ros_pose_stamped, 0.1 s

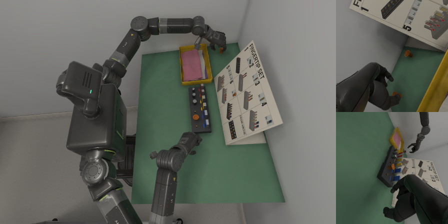R 426 -132 98, 44 -10 -89, 27 96 2, 25, tips 15 19 125, 15 75 126, 6 43 74, -10 40 66, -21 40 59. L 670 440 88, 21 26 -94, -89 45 -8, 22, tips 15 -21 124, 15 -73 125, 6 -43 74, -10 -40 66, -21 -39 60. Base. Camera 394 -324 846, -9 46 -89, 99 -9 -14
right_pose: {position: {x: 0.4259, y: -0.1323, z: 0.0983}, orientation: {x: 0.133, y: 0.963, z: -0.021, w: 0.232}}
right_gripper: {position: 0.0253}
right_thumb: {thumb_x: 0.0151, thumb_y: 0.0187, thumb_z: 0.1247}
right_index: {index_x: 0.0149, index_y: 0.0750, index_z: 0.1258}
right_middle: {middle_x: 0.0064, middle_y: 0.0430, middle_z: 0.0743}
right_ring: {ring_x: -0.0096, ring_y: 0.0399, ring_z: 0.0658}
right_little: {little_x: -0.0211, little_y: 0.0395, little_z: 0.0592}
left_pose: {position: {x: 0.6698, y: 0.4402, z: 0.0879}, orientation: {x: -0.523, y: 0.835, z: 0.055, w: 0.162}}
left_gripper: {position: 0.0221}
left_thumb: {thumb_x: 0.0150, thumb_y: -0.0210, thumb_z: 0.1242}
left_index: {index_x: 0.0155, index_y: -0.0728, index_z: 0.1250}
left_middle: {middle_x: 0.0064, middle_y: -0.0433, middle_z: 0.0743}
left_ring: {ring_x: -0.0103, ring_y: -0.0404, ring_z: 0.0656}
left_little: {little_x: -0.0215, little_y: -0.0389, little_z: 0.0596}
base: {forward: 0.0000, left: 0.0000, turn_left: 0.000}

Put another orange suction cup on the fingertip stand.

right_pose: {position: {x: 0.4211, y: -0.1571, z: 0.0942}, orientation: {x: 0.112, y: 0.960, z: -0.023, w: 0.257}}
right_gripper: {position: 0.0256}
right_thumb: {thumb_x: 0.0148, thumb_y: 0.0185, thumb_z: 0.1247}
right_index: {index_x: 0.0149, index_y: 0.0749, index_z: 0.1257}
right_middle: {middle_x: 0.0064, middle_y: 0.0431, middle_z: 0.0745}
right_ring: {ring_x: -0.0096, ring_y: 0.0398, ring_z: 0.0658}
right_little: {little_x: -0.0218, little_y: 0.0397, little_z: 0.0591}
left_pose: {position: {x: 0.6826, y: 0.4538, z: 0.0773}, orientation: {x: -0.540, y: 0.821, z: 0.083, w: 0.166}}
left_gripper: {position: 0.0224}
left_thumb: {thumb_x: 0.0151, thumb_y: -0.0209, thumb_z: 0.1243}
left_middle: {middle_x: 0.0063, middle_y: -0.0433, middle_z: 0.0739}
left_ring: {ring_x: -0.0104, ring_y: -0.0403, ring_z: 0.0651}
left_little: {little_x: -0.0212, little_y: -0.0390, little_z: 0.0597}
base: {forward: 0.0000, left: -0.0001, turn_left: 0.000}
